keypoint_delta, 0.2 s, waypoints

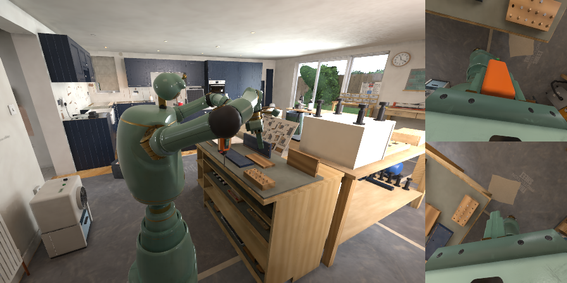R 209 268 726, 24 97 -8, -28 0 -96, 0. L 66 324 941, 0 100 -1, 41 -1 -91, 42. Base. Camera 1431, 0 32 95, 100 1 0

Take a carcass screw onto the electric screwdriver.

R499499501501500500501500500 L499499501497500509505500490 B507469505
